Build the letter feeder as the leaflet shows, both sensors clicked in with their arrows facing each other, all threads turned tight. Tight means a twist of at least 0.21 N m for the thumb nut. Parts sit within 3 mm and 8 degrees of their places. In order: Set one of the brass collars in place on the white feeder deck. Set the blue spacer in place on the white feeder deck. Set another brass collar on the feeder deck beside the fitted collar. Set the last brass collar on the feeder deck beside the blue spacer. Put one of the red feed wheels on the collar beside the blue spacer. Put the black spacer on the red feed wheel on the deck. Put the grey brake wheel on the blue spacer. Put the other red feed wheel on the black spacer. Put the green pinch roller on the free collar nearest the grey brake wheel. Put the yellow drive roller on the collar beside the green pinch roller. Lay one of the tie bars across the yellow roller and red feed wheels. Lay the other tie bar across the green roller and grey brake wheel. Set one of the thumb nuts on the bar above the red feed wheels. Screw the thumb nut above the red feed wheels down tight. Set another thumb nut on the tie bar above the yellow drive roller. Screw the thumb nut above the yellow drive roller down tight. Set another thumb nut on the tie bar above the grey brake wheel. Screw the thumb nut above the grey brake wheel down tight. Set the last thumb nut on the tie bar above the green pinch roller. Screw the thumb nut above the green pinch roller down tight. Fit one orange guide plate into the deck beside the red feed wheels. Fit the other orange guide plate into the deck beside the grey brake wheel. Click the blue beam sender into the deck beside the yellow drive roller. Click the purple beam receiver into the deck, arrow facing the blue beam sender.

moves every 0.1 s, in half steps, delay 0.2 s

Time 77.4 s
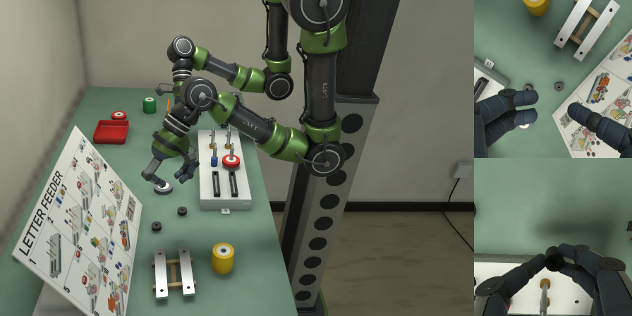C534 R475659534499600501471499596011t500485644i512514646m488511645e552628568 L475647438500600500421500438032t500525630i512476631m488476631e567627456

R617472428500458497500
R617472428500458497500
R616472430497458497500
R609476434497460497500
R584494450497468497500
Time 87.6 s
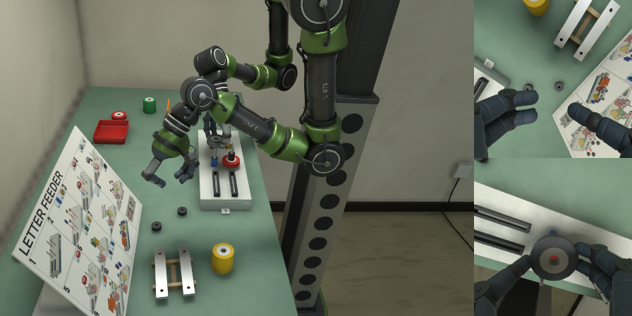C534 R500657509499600501449499586050t500467645i512534647m488533646e551627580 L475647438500600500421500438032t500525630i512476631m488476631e567627456

R500560500
R501556501
R501536501
hold
hold
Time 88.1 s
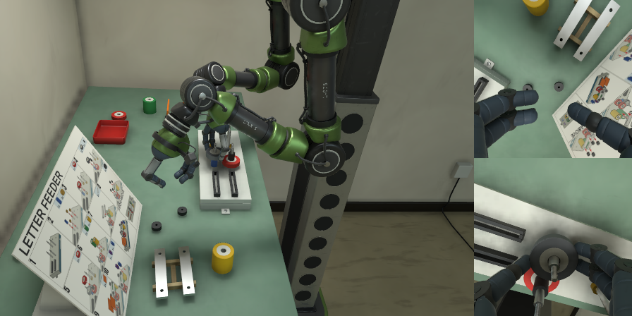C534 R500670509499600501449499586050t500467645i512534647m488533646e554626582 L475647438500600500421500438032t500525630i512476631m488476631e567627456

hold
Rt500512498i500489498m500490498
R501498501t500504500i500496500m500497500
Rt500499500i500501500m500501500
R501492501t500498500i500502500m500502500
R497468503t500497500i500503500m500503500
R488444508t500497500i500504500m500504500
R456442522500506500500t500488500i500511500m500511500
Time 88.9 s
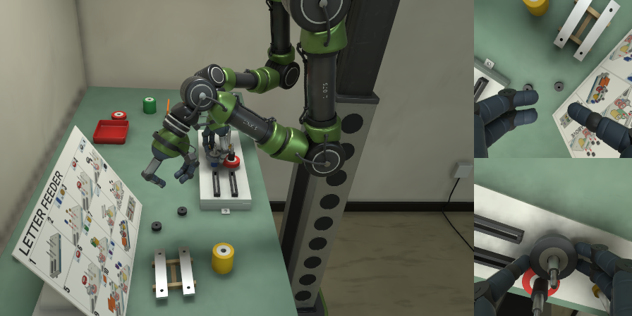C534 R500670509499600500449499586053t500464645i512535647m488534646e554626582 L475647438500600500421500438032t500525630i512476631m488476631e567627456

R420458538500512500500t500489500m500511500
R393484551500518500500t500492500i500507500
R379504558500518500500
R377514561503518500500
R377518561503518500500
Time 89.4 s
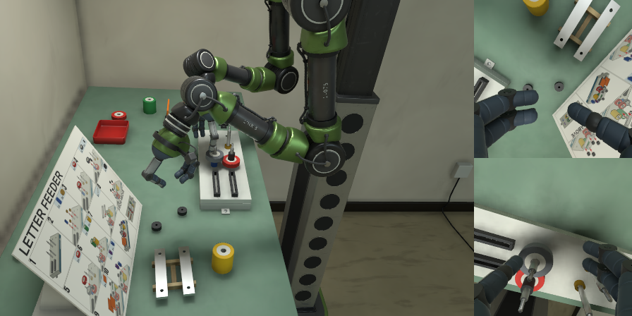C534 R486661516499600500455500589076t500453645i512546647m488546646e549628572 L475647438500600500421500438032t500525630i512476631m488476631e567627456

R377520564501518501500
R378520568501518501500
R383520572501518501500
R386520577500518500500
R389520583500520500500
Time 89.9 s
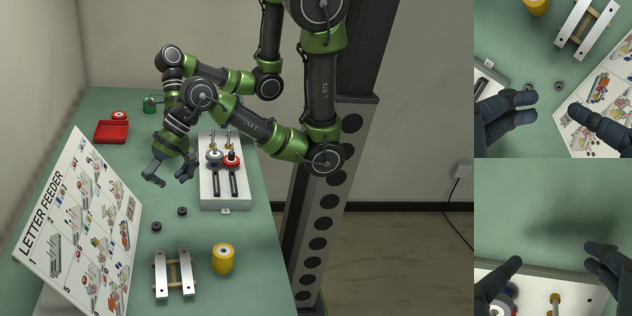C534 R462665528500600500466500594077t500453645i512546647m488546646e537630564 L475647438500600500421500438032t500525630i512476631m488476631e567627456

R393518587501520501500
R399518592501520501500
R404518596501518501500
R410520602501518501500
R413520604501518501500
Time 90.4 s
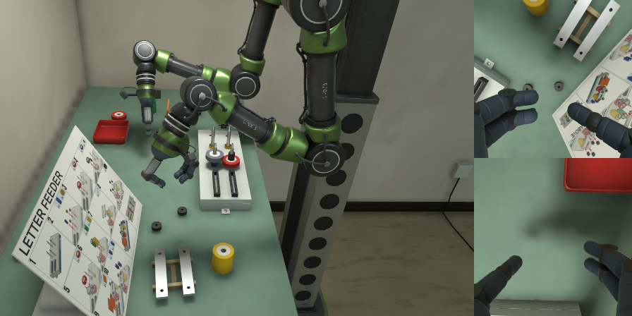C534 R436669548501600500481501598077t500453645i512546647m488546646e516628564 L475647438500600500421500438032t500525630i512476631m488476631e567627456

R417518608501518501500
R420518611501518501500
R423516614501518501500
R426518614501518501500
R427516612501518501500
